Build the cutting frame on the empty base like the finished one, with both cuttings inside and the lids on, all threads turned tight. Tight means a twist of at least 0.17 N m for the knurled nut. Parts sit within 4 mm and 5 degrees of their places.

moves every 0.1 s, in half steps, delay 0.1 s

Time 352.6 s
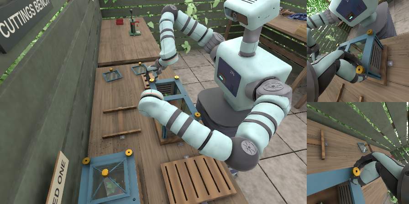C544 R497631431500600501410500544027t512519604i520559605m505559605e524560492 L512630357500600499471499404027t513480604i520441605m506441605e564603298

R501498503498390499500t500502500i500497500m501497500 L503496503501388503500t499497500i500503500m500503500
R500498504500388500500t500504500i500495500m501495500 L503496503502388501500t499495500i500505500m500505500
R500498504498396499500i500495500m500501500 L503498503502396501500i500506500m500501500
R499498502497438501500t500504501i500499500m500502500 L504496502502436501500t500495500i500501500
R499498502497480501500t500503501 L502496501502478501500t501498499i500502499m500502499
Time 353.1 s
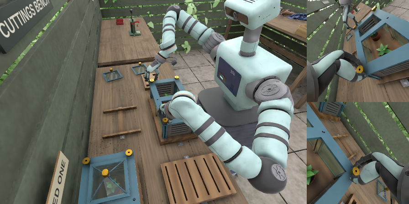C544 R497631431499600500416499446022t513523604i520556606m505558605e532567514 L512630358499600500567500426020t512476605i520445606m506442606e577608290

Rt500504500 Lt501495499i500503499m500505499
Rt500503499i499496499m500497499 Li499504499
Rt501506498i499493499m500495499 Lt500495499i499504499
Rt501508497i499492498
R503496499501510498500m500497499 L503498499500508500500
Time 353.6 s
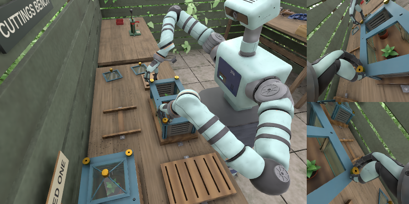C544 R497631431499600500417499445019t513524604i520555606m506556605e533567515 L512630358499600500568501427018t513476604i520446605m506444606e577608290

R503498499501548498500t501509497i499492498m500497499 L503498499498548499500t500494498
R503498499500590500500 L503498499498590499500
R501496498500608500500t502509498 L501498498500608500500
R501496498500612500500 L501498498500612500500t500493498i500504499m500504498
R501498498500614500500 L500498500500612500500t500492498i500505499m500505498
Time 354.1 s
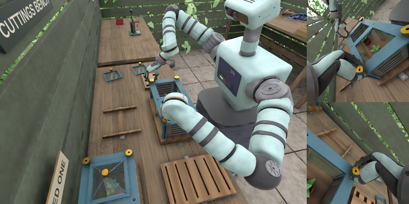C544 R497631431501600500400501509018t511525604i520554606m506555605e525562498 L512631357500600500507500400018t513475604i520446605m506444605e567605296

R503498499502614501500 L501498503499612502500
R504496502502612501500 L501498503499612502500
R502496501500612500500t504510497i499494498 L501496503499612502500i499504499
R502498501500614500500 L501496503497612501500
R502498501500612500500 L503498503497612501500
